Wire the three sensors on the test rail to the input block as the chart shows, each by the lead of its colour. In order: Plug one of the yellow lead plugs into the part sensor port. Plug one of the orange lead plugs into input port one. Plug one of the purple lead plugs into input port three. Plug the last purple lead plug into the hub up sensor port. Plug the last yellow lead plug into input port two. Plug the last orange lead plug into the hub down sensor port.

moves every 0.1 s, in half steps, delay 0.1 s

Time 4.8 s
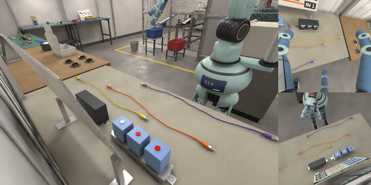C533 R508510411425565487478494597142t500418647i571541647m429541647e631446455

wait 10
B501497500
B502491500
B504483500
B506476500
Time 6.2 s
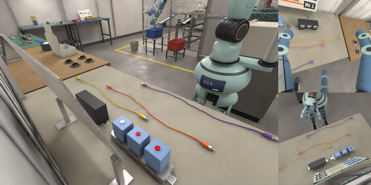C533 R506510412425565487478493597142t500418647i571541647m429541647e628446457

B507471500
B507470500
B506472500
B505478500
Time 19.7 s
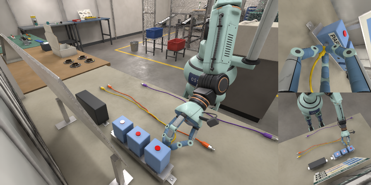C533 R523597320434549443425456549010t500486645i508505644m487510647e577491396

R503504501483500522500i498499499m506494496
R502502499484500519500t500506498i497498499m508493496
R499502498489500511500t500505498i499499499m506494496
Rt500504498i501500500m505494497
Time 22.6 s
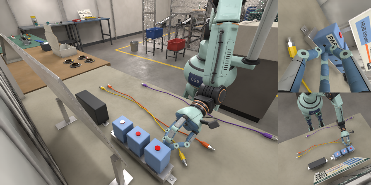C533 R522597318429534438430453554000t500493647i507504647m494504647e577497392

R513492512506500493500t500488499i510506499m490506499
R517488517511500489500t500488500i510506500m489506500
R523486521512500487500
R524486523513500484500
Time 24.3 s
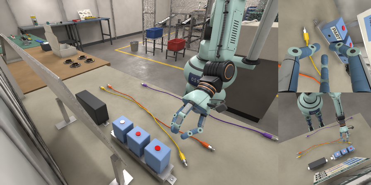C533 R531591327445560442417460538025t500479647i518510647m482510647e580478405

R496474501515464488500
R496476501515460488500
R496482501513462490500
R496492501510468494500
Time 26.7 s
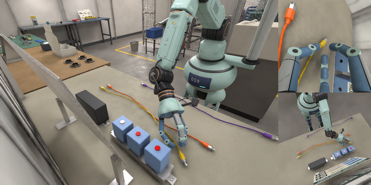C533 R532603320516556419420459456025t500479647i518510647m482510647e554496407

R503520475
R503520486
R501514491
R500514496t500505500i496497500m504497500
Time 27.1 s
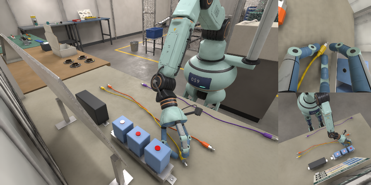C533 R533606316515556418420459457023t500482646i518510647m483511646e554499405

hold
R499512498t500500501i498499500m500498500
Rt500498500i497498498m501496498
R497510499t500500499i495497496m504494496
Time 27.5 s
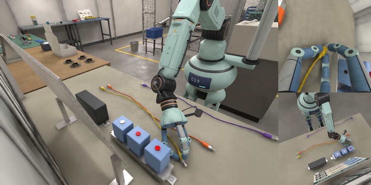C533 R533607316515556418420459457015t500487645i514508646m487511646e554500404

R497510499m504494497
R498510501t500501500i496498498m504493498
hold
hold
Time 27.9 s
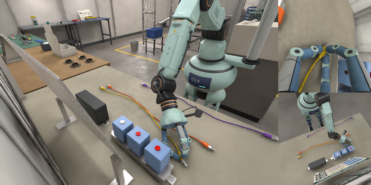C533 R533607316515556418420459457010t500487644i509505643m488511646e554500404

hold
hold
R498508501
R498504501
R498502501
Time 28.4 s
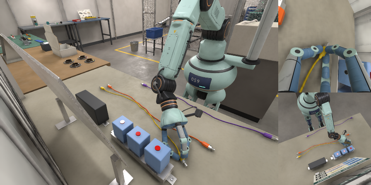C533 R533607316515556418420459457010t500487644i509505643m488511646e554500404

R498498501
R498492501
R500488500
R500484500t500502500i502501502m501496499
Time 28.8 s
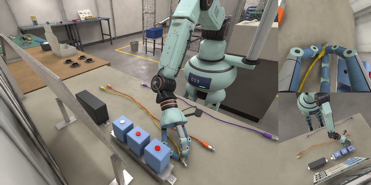C533 R533606316515556419420459457011t500485645i509505643m488509646e555499405

R500482500t500502500m500497499
R500480500
R500480500
R500482500t500503499m503497499
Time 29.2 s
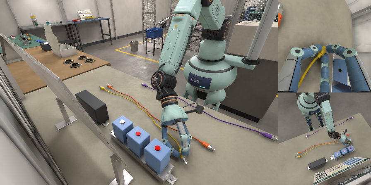C533 R533602316515556419420459457013t500485646i510506645m486509646e556496406

R500486500
R500492500
hold
hold
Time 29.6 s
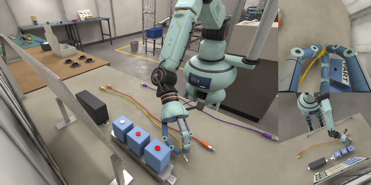C533 R533599316515556419420459457013t500485646i510506645m487509646e556494407

R503492507500506500500
R508482516500514500500
R516472526501524502500
R519468531499534503500
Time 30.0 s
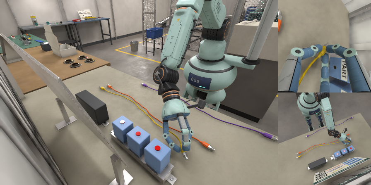C533 R534597318509556418417459463013t500485646i510506645m487509646e560488409

R515470533498542501500
R510478531500548500500
R504486526502550499500
R499496520500550500500
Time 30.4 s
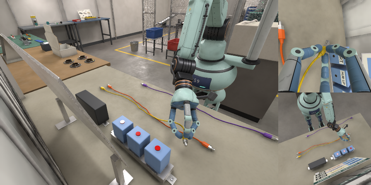C533 R535591326479556420409458495013t500485646i510506645m487509646e570478410

R491506510500550500500
R484512502500548500500
R478518493500544500500t500504498i498499499m504496498
R473520487500538500500t500505498
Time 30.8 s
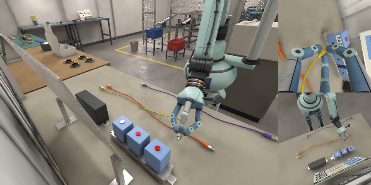C533 R532592327456556430412459523013t500485646i510506645m487509646e576480405

R474520482501526502500
R478518481501518502500
R485512484500512500500m504495498
R489508489t500502499i501501501m502495499
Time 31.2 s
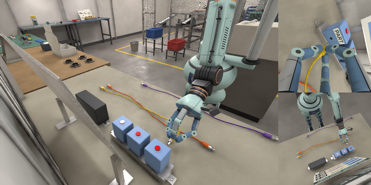C533 R527597324444556439418458538011t500486646i509505644m487510646e577485400

R493504494
hold
Rt500503499m503496498
hold
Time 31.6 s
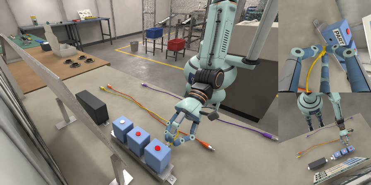C533 R526597323443556440418458539012t500486646i510506645m487509647e576486400

hold
R499500496498502501500
R495500493
R492500490500504500500
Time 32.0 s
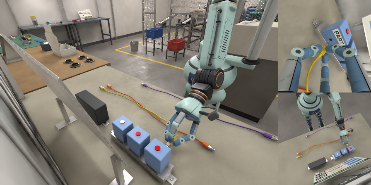C533 R526597323442556440418458540012t500486646i510506645m487509647e576486399

R489500489
R491498488500502500500
R493498492
R493498494500502500500
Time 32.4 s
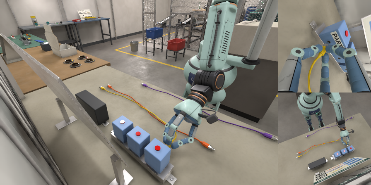C533 R524597320441556442419458542012t500486646i510506645m487509647e576487399

R496500495
hold
hold
hold
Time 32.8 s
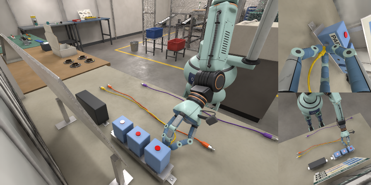C533 R523597320441556442420458542012t500486646i510506645m487509647e576488398

hold
R498502501493500505500t500504498i498499499m505496497
R500502500487500511500t500505498m506495497
R500502500485500517500t500506498i497498499
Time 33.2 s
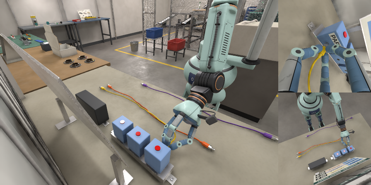C533 R523597320439551440421457544011t500486646i509505644m487509647e576489397

R502502499484500519500
R503504501483500517500i498499499m507494497
R502504499484500515500t500506497i497498498m508493495
Rt500504498i500500499m506494497
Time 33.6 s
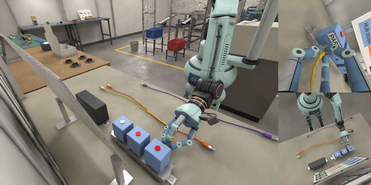C533 R523597320433536435427454550008t500487646i506504643m488510647e575495394

R497500499497500503500
Rt500505497m506493496
Rt500506497i498499500m507492496
Rt500508496i497498498m509491494
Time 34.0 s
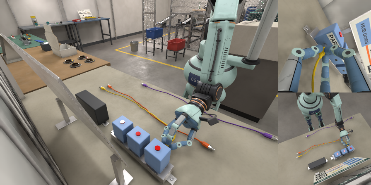C533 R523597320433534434427453550008t500487646i506504643m488510647e575496393

R499500498t500509496i495497498m510491494
Rt500510495i495497497m512490493
Rt500508496i498499499m510490494
Rt500509496i497498498m511489493
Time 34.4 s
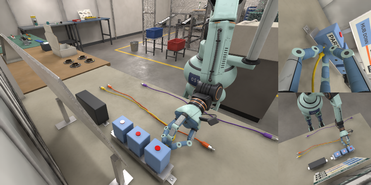C533 R523597320433534434427453550006t500488645i504502642m489510646e575496393

Rt500510495i496497497m513488492
R497500497
Rm512488492
R496500495i496498497
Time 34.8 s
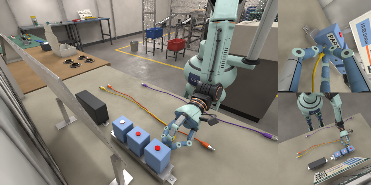C533 R523597320433534434427453550005t500487645i504502642m489510646e575496393

hold
R496500495
R493500494
hold
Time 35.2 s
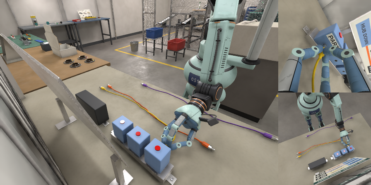C533 R522597319433534434427453550000t500490644i503502641m492506644e575496393

Ri496498498m510493494
Ri495497498m510495494
Rt500500503i505503506m500501503
Ri504503506
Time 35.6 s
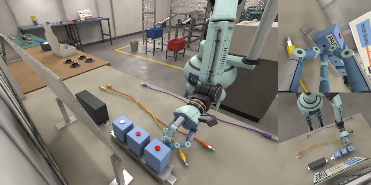C533 R522597319433534434427453550000t500490645i504502642m492504645e575496393

Rt500502502i503502505m502500502
Rt500505500i498499501m504498500
Rt500502499i498499499m502499499
Rt500506497i493496496m507496496
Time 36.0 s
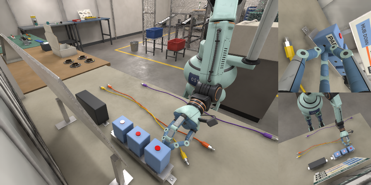C533 R522597319433534434427453550000t500492647i507504647m493504647e575496393

Ri494496497m506497497
R503498501502500499500t500502499i497498498m503498498
R507496506503500497500t500495499i504502499m496502499
R511494511506500493500t500488500i510505500m490506500
R515492516509500490500t500488500i511506500m490506500
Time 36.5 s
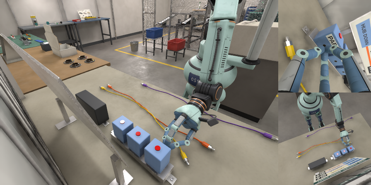C533 R523597320434537435426454549007t500488646i510506646m490505646e576494394

R521486520512500487500i508505501
R524486523514500486500
R522486524514500486500
R519488521512500487500
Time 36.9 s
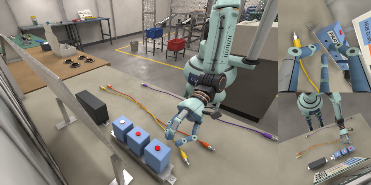C533 R528594324437548438422456545024t500480647i517510647m483510646e578485400

R515490516511500489500
R511494511508500493500
R507496506
hold
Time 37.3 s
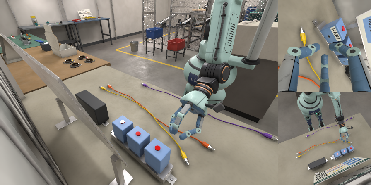C533 R531593328441556442419459542025t500479647i517510647m483510646e580480403

hold
R497496499504494499500
R497490499507488495500
R498482501510480492500
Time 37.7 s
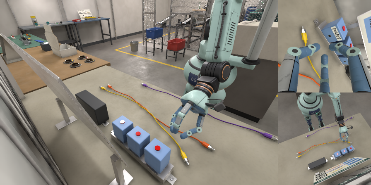C533 R531592327443557441418459539025t500479647i517510647m483510646e579479404

R500478500513470489500
R500476500513464489500
R498478501515462490500
R498484501514464492500
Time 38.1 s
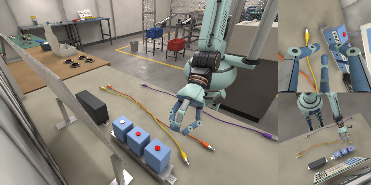C533 R531588327461566436409462516025t500479647i517510647m483510646e576473412

R498490501510468494500
R498498501509468495500
R498502501506466498500
R501512502502460499500
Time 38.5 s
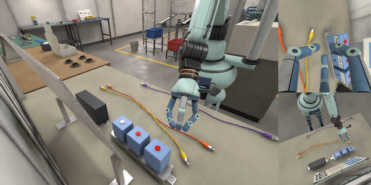C533 R531586327482573434407465488025t500479647i517510647m483510646e572473415

R501524504496454500500
R500538506487454501500
R500544504480458499500
R499544503476464499500
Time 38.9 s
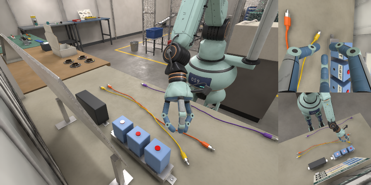C533 R531593328504567426415463462025t500479647i517510647m483510646e562481414

R499540503478472498500
R498530501484480498500
R500520500489488498500
hold
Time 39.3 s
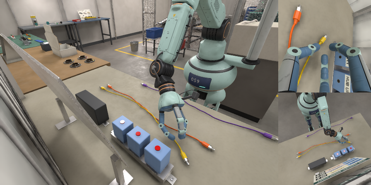C533 R532599328518557420422459453025t500479647i517510647m483510646e554491412

hold
R500500500
hold
R499502498
R502504493
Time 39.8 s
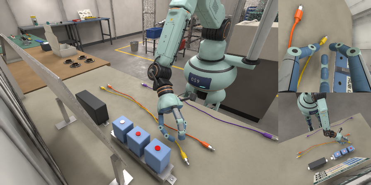C533 R532600328518556419422459454025t500479647i517510647m483510646e553491412

R506508483
R507514469
R507518463
R507520463
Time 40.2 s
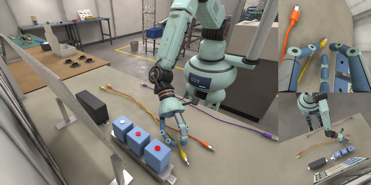C533 R533603322518556419422459453025t500479647i517510647m483510646e554495408

R506520470499502498500
R505520479
R504520488
R502514493
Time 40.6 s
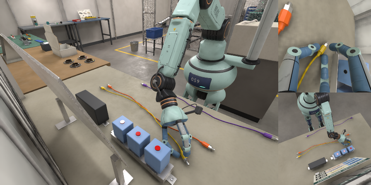C533 R534606317518556419421459454022t500482645i517510647m484511646e554499405

R501514497t500503501i496497500m503497501
R499514498
R499514498t500501502i496497500
Rt500497501i497498498m500496498
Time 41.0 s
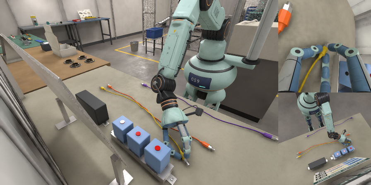C533 R535607317518555419421459454014t500487645i514508647m488511647e554500405

R497514499t500499499i495497496m503494496
Rm503493496
R497512499t500501500i495497498m505492497
Rm504492498
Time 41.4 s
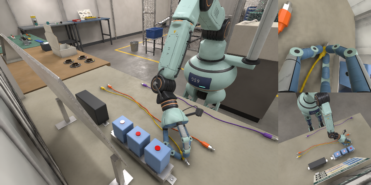C533 R535607317518555419421459454010t500487643i509505643m488511645e554500404

hold
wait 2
R497508499
R497506499
R497502499
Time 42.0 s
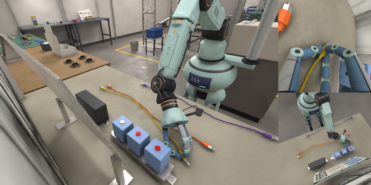C533 R534607317518556419421459454009t500487644i508504644m488510646e554500405

R497498499
R499494498
R500488500t500502500i500501500m503493497
R501482502t500502500i502502501m501495499
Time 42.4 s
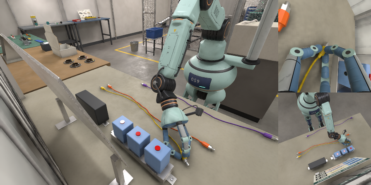C533 R534605317518556419421459454010t500484646i507504643m488508646e555499405

R499482503m501496499
R498480501
R500480500
R500484500
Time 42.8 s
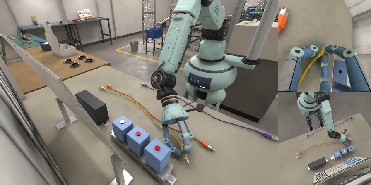C533 R534601317518556419421459454012t500484646i509505644m487508646e556495406

R500488500
hold
hold
hold
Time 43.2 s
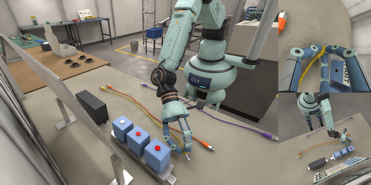C533 R534600317518556419421459454012t500484646i509505644m487508646e556494407

R504492505500506500500
R507482512500514500500
R511472522500524500500
R513466527498534501500
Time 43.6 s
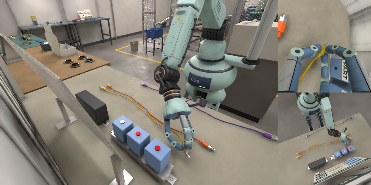C533 R535596319509556418417459463012t500484646i509506644m487508646e559489409

R512468530498542501500
R507476529500546500500
R501486525500548500500t500504498m502498499
R495496519498550501500
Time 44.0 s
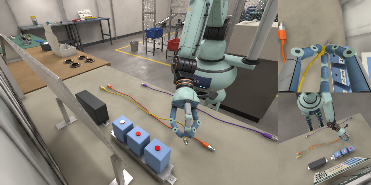C533 R535591326478555419409459496012t500485646i509506644m487509646e569479411

R488506513498550501500
R482512505500550500500i499499500m503496498
R477518496501544502500t500504499m504495498
R473522487501538502500
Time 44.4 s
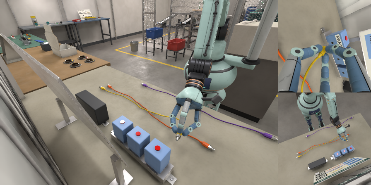C533 R532593327455555429412458524011t500485646i509505644m487509646e575480406

R474522482500528500500
R478520481500518500500t500504498
R483514483498512501500t500503498m503496498
R491508488i501501501m502496499
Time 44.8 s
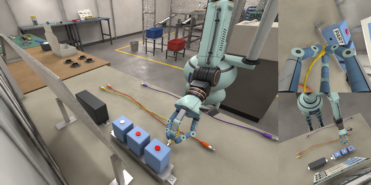C533 R526597324444554437417459538011t500486646i508505644m487509647e575485401

R495502493
hold
Rt500502499m503496498
hold
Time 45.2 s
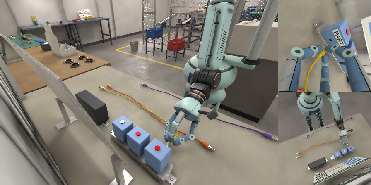C533 R526597323444554437417458538012t500486646i509505645m487509647e575486400

hold
R499500496502504499500
R497500493502508499500
R494500490502508499500
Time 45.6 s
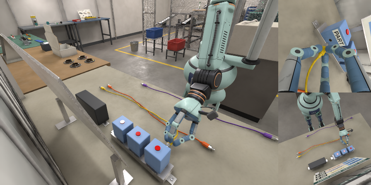C533 R525597322443555439418458540012t500485646i509505645m487509647e576486400

R489500487502510499500
R489498487502508499500
R492498490
R495500493
